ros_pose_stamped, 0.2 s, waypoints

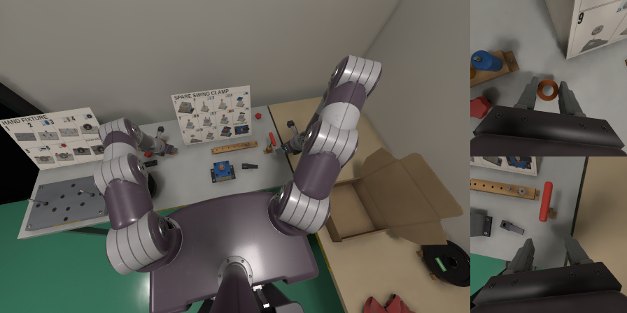R 387 -340 172, 35 12 -93, 34 -94 0, 60. L 574 242 52, 36 -23 -91, -52 -85 1, 41. Base. Camera 6 -14 939, 45 -9 -89, -20 -98 0
right_pose: {position: {x: 0.3874, y: -0.3403, z: 0.1718}, orientation: {x: -0.967, y: -0.171, z: -0.187, w: 0.031}}
right_gripper: {position: 0.0599}
left_pose: {position: {x: 0.5738, y: 0.2417, z: 0.0524}, orientation: {x: 0.940, y: -0.264, z: 0.207, w: 0.063}}
left_gripper: {position: 0.0414}
base: {forward: 0.0000, left: 0.0000, turn_left: 0.000}

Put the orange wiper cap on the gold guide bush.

right_pose: {position: {x: 0.3877, y: -0.3402, z: 0.1718}, orientation: {x: -0.967, y: -0.171, z: -0.187, w: 0.031}}
left_pose: {position: {x: 0.5733, y: 0.2419, z: 0.0514}, orientation: {x: 0.940, y: -0.264, z: 0.207, w: 0.063}}
left_gripper: {position: 0.0314}
base: {forward: 0.0000, left: -0.0002, turn_left: 0.000}
